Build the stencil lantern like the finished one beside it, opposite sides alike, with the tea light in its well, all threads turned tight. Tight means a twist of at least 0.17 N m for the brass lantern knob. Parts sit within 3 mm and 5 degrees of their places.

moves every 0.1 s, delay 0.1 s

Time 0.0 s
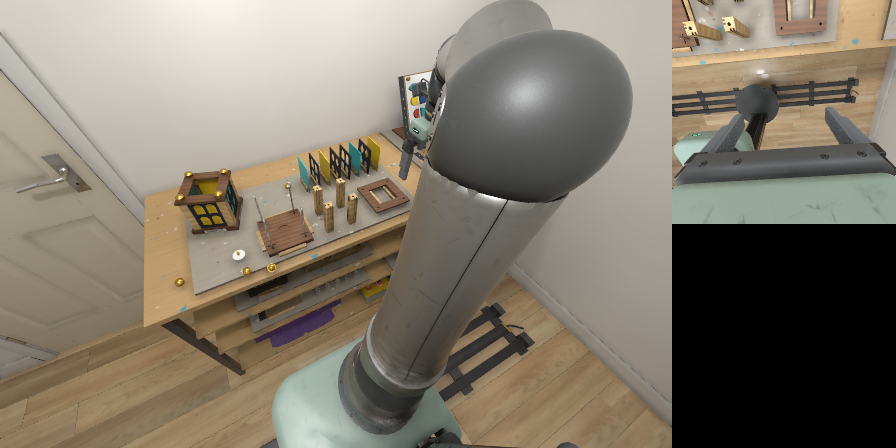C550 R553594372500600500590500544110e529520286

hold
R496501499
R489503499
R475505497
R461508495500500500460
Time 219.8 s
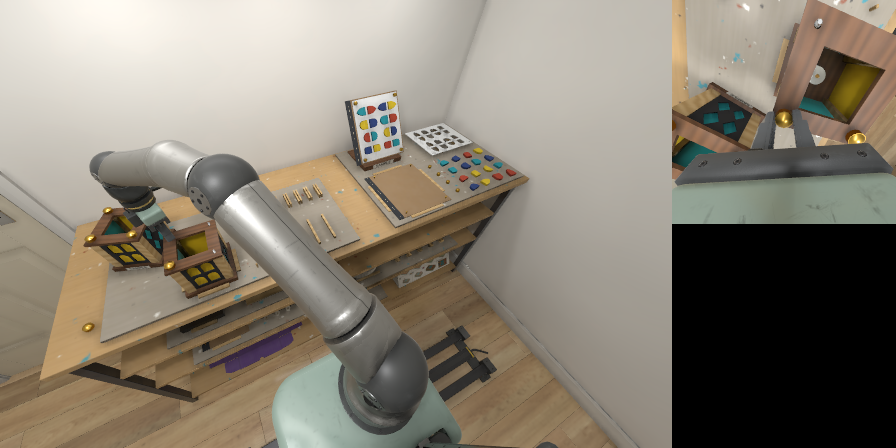C550 R381642359500600499567500426023e460562320

R500500500500552500500
R500500500500533500500
R501500500500512500510
R501500500500502500507
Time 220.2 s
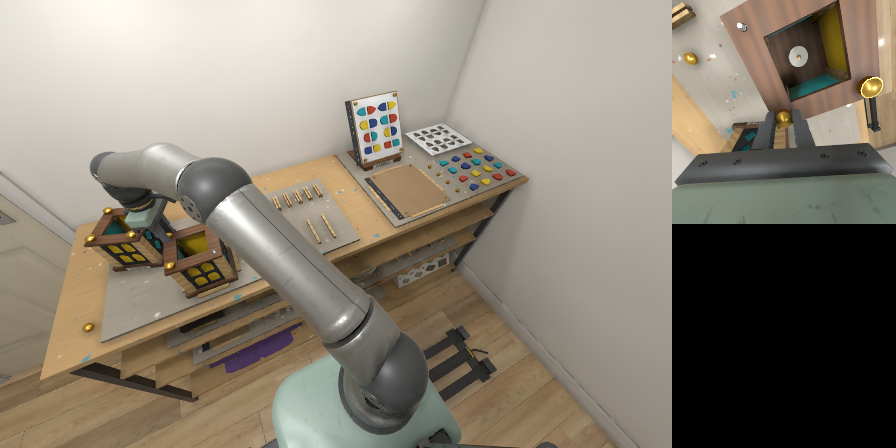C550 R381642359500600500512500401027e458562317

hold
hold
R499500500500495500500
R500500500500476500500
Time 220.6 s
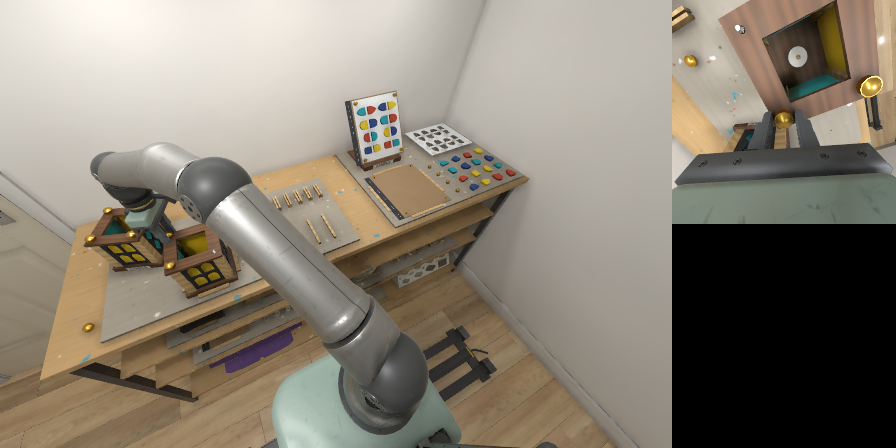C550 R381642359500600500513500401030e458561317

R500500500500455500500
R500500500500445500500
R500500500500444500500
R500500500500444500500e506504512
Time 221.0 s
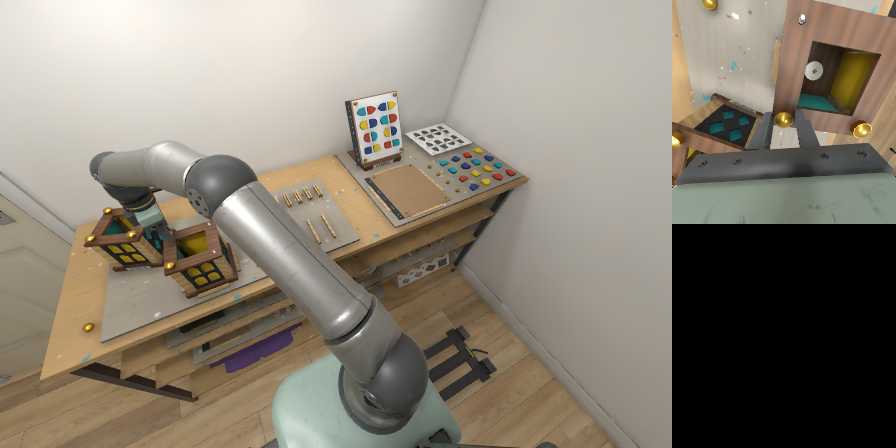C550 R381642359500600499572500431030e459562320

R500500501500444500500
R500500501500444500500
R500500499500444500500
R500500500500444500500
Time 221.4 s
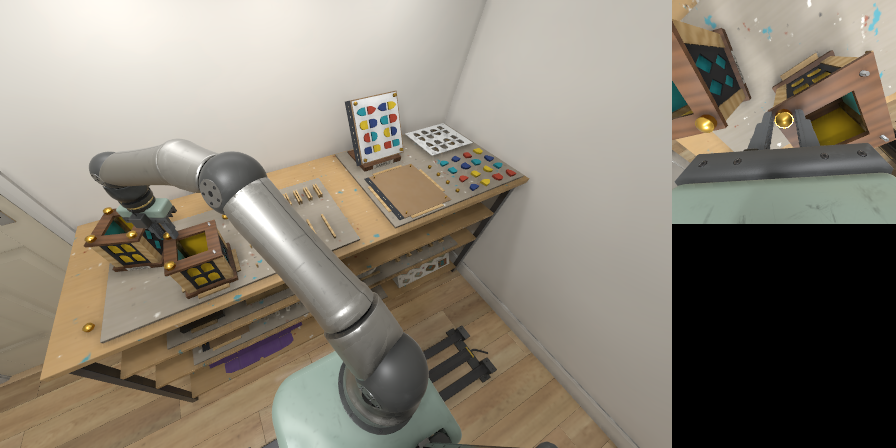C550 R381642359500600500600500509030e462564324

R500501500500444500500e506506511
R500500500500444500500
R500500500500444500500
R500500500500444500500
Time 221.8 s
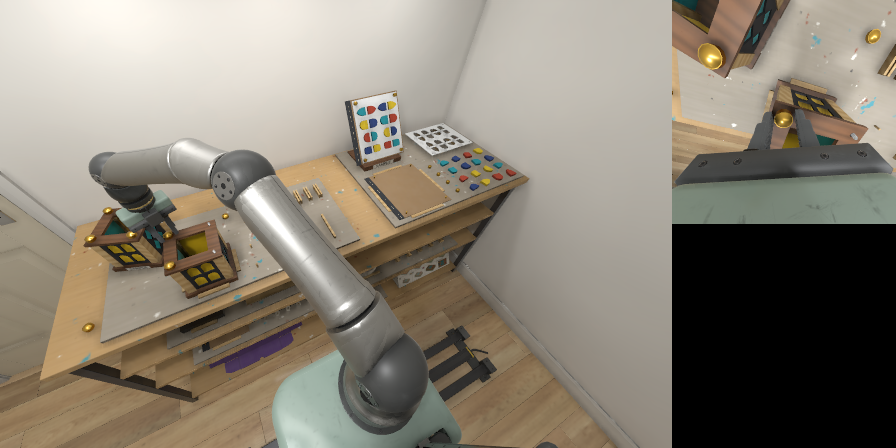C550 R381642359500600500550500587030e464567329

R500500500500444500500
R500500500500443500500
R500501500500443500500e505508511
R500501500500444500500
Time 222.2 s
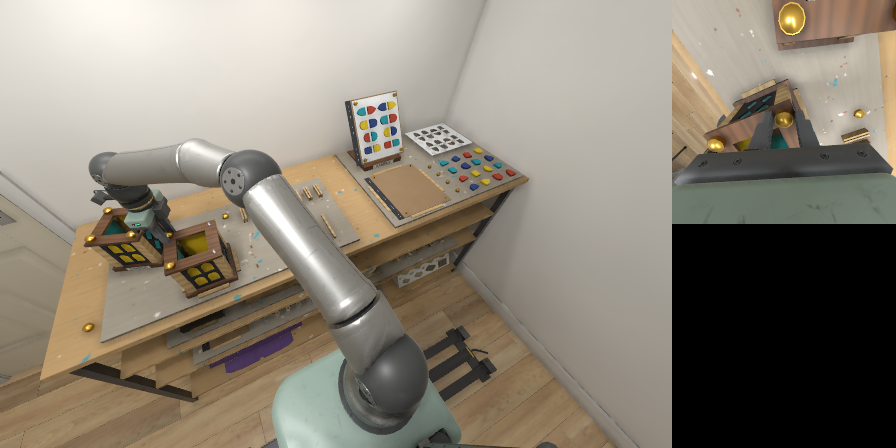C550 R381643359500600500466500594030e466569333

R500500500500444500500
R500500499500444500500
R500500500500444500500
R500500500500444500500e504510509
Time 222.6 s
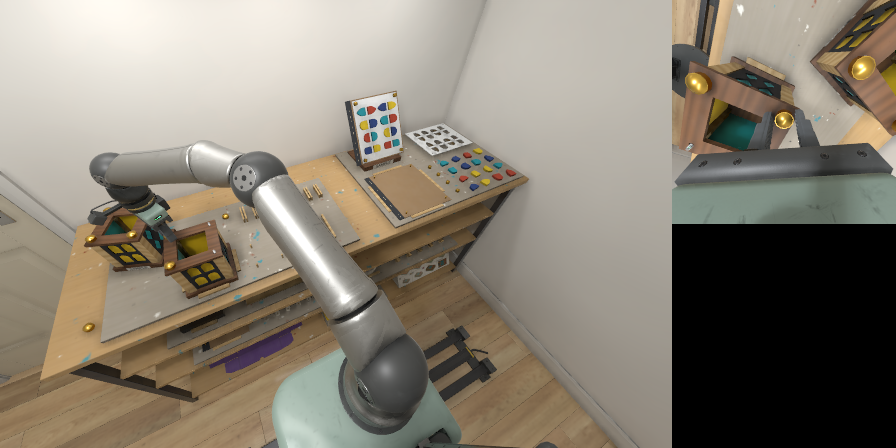C550 R381643359500600500407500537030e468572336

R500500500500448500500
R500500501500468500500
R500500500500489500487
R500500499500498500500
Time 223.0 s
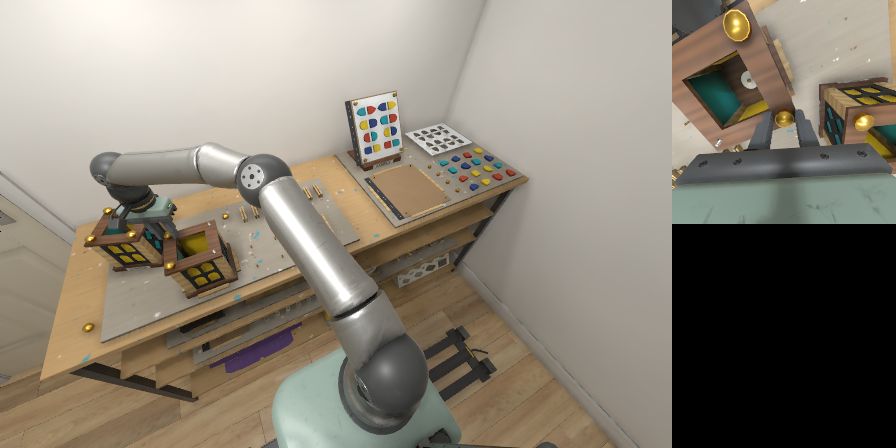C550 R381643359500600500401500487030e469575339

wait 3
R500500500500500500494
hold
hold
R500500500500524500500
R500500500500548500500
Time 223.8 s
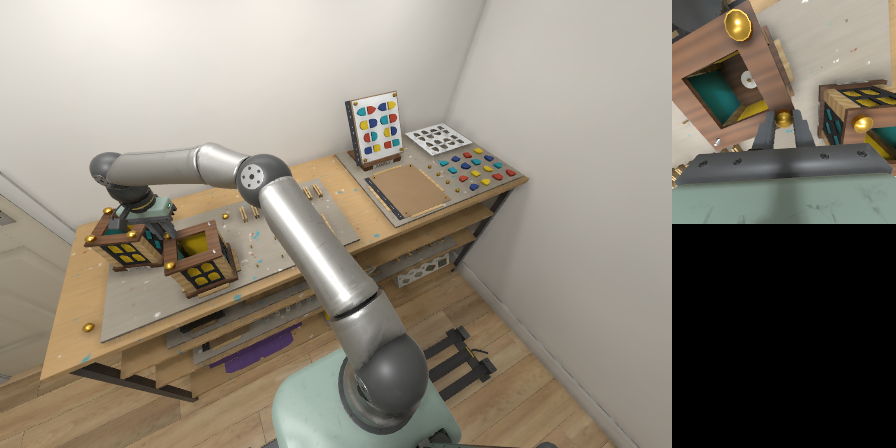C550 R381643359500600500400500492023e468575338

R500500500500556500500
R500500500500556500500e498494494
R500500500500557500500
R500500500500557500500
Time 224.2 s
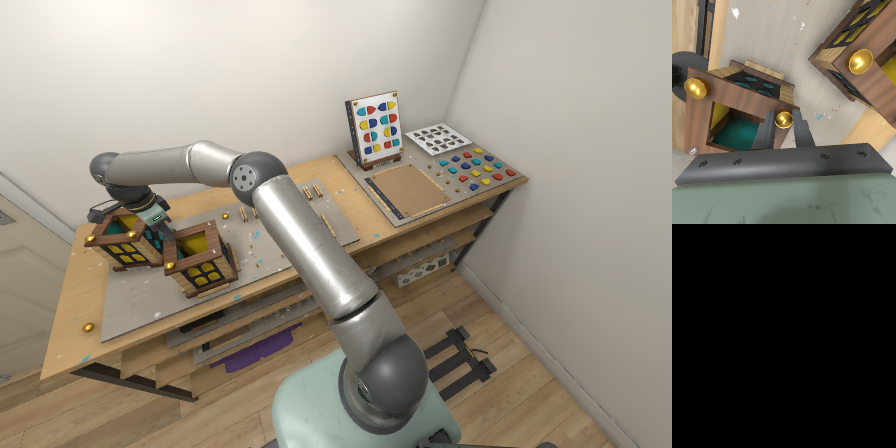C550 R381642359500600500428500569023e467571336

R500500500500557500500
R500500500500556500500
R500500500500556500500e496495493
R500500500500557499500
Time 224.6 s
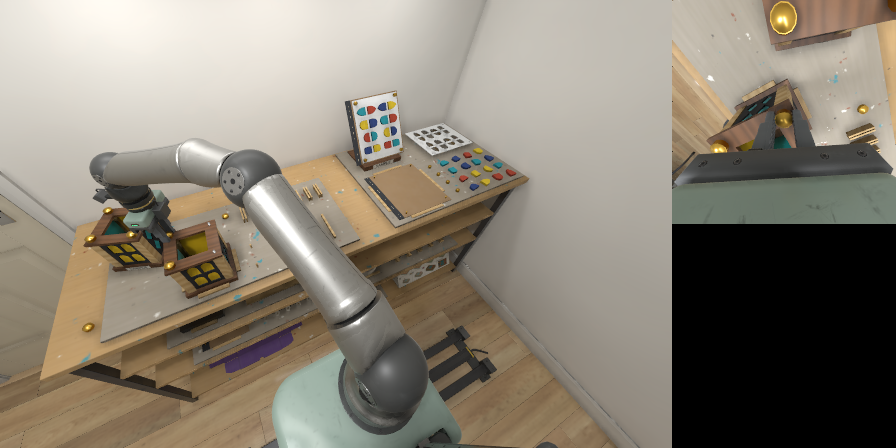C550 R381642359500600500516500599023e465567331

R500500500500557499500
R500500500500556500500
R500500500500556500500
R500500500500557500500e496496493
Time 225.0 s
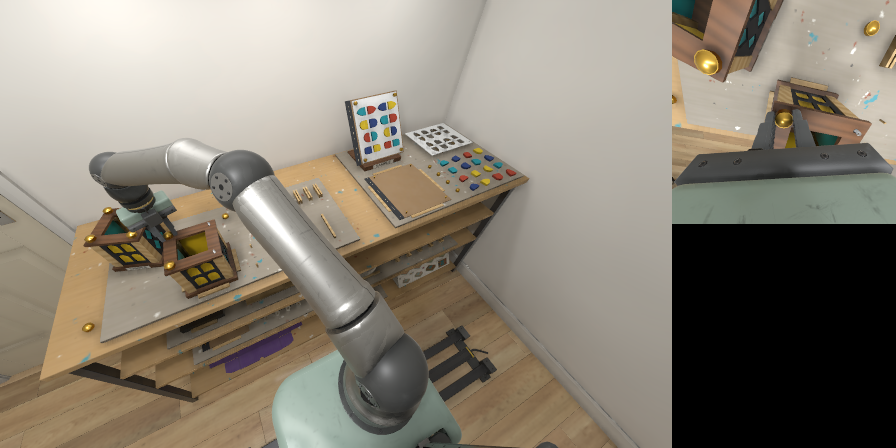C550 R381642359500600500585500552023e463565327

R500500500500557500500
R500500500500556500500
R500500500500556500500
R500500500500553500500
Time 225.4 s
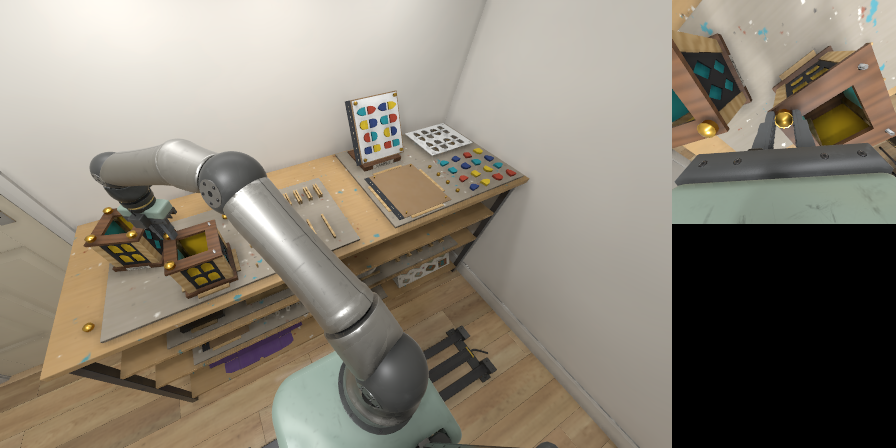C550 R381643359500600500598500480023e462564324

R500500500500534500500
hold
hold
R501500500500501499492
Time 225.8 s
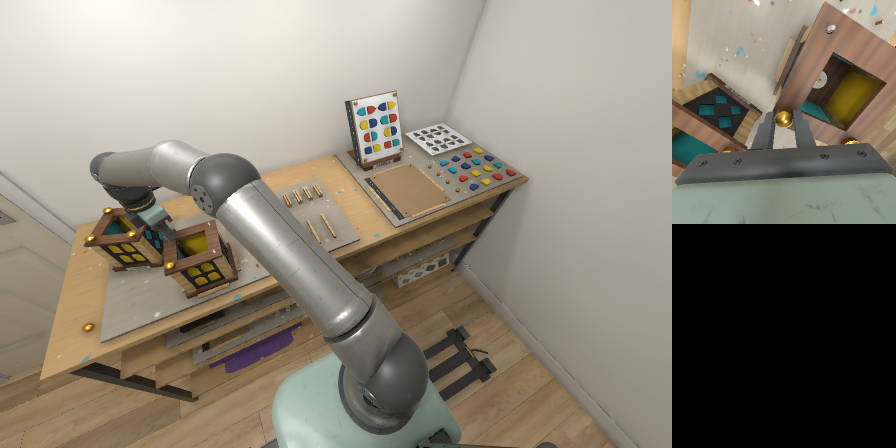C550 R381643359500600499583500444024e460563321

hold
hold
R501500500500501500510
hold
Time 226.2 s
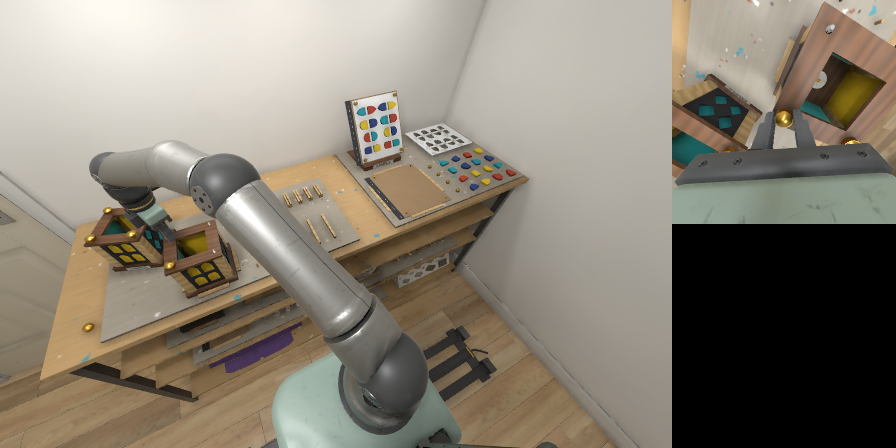C550 R381643359500600500582500443024e460563321

hold
hold
R499500500
hold
hold
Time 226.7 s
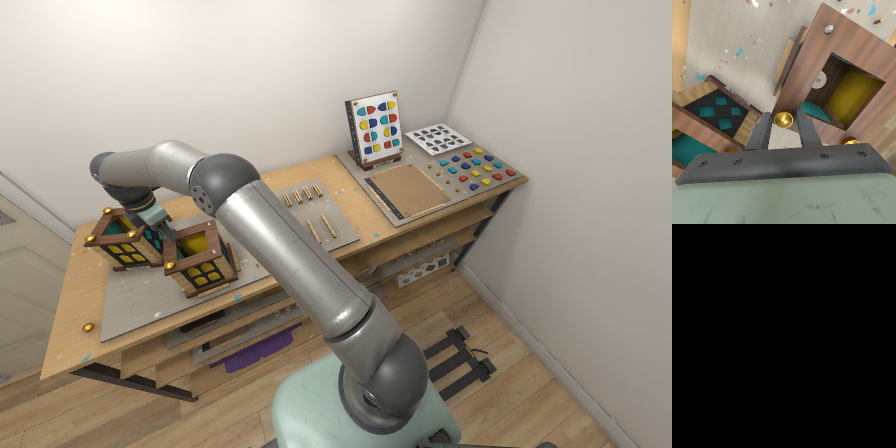C550 R381643359500600500582500442034e460563321

hold
R500482500
R500467500
R501474499
R500493500
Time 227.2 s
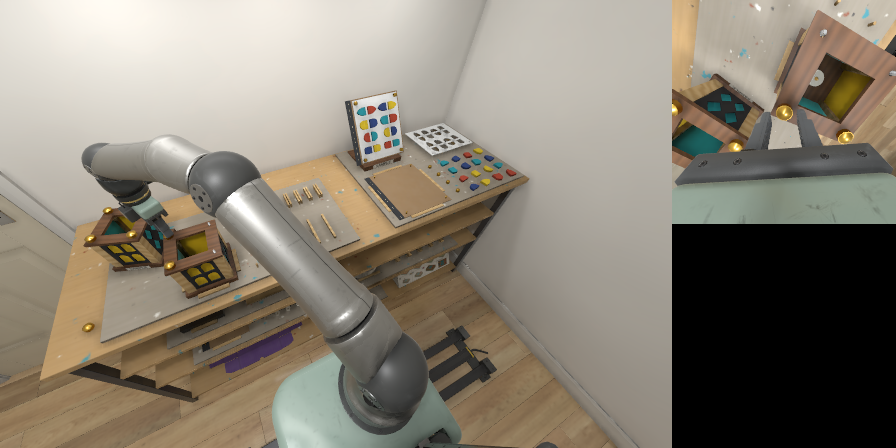C550 R381634359500600500582500443034e461560320

hold
hold
B500501500
B500508500
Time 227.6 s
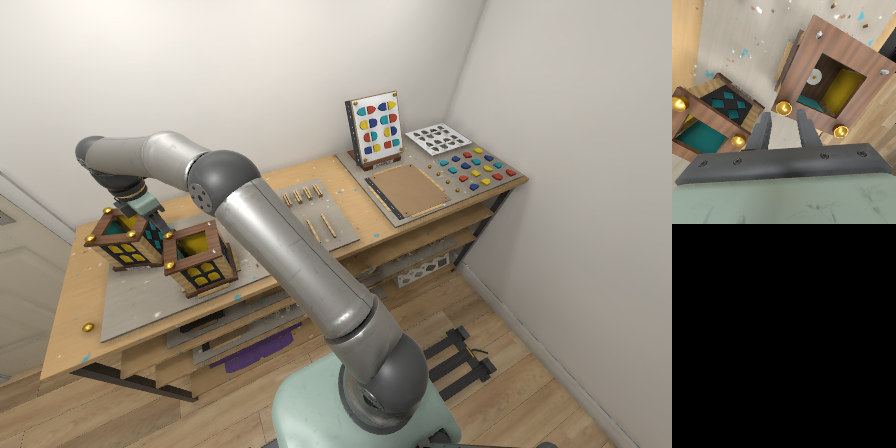C550 R381633359500600500582500443034e461560320

B500520500
B500534500
B500546500
B500554501
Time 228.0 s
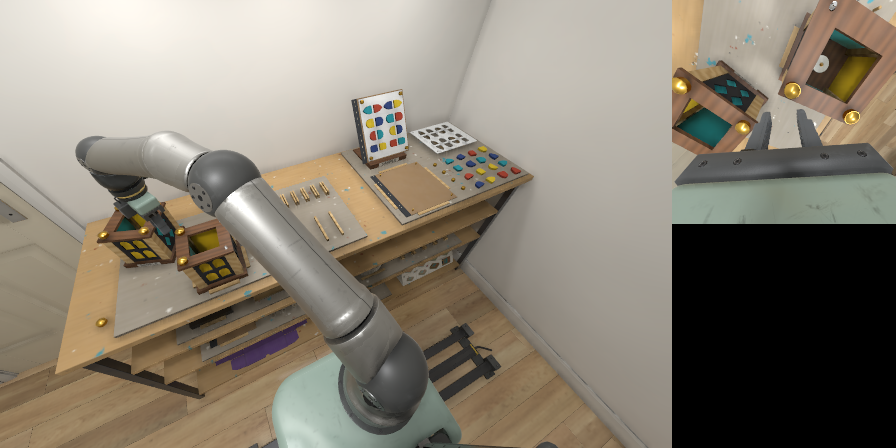C550 R381633359500600500582500443034e461560319

B500558501
B500560500
B501557500
B501551500
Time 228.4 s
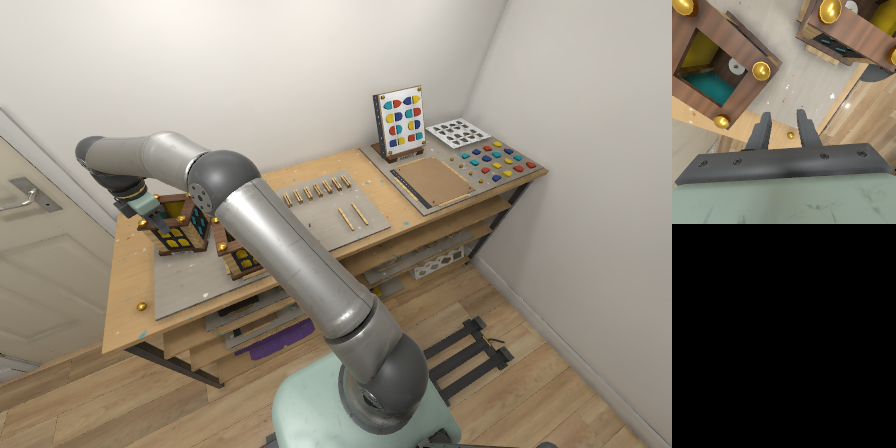C550 R381633359500600500582500443034e461560320

B500541500
B500529500
B500515501
hold
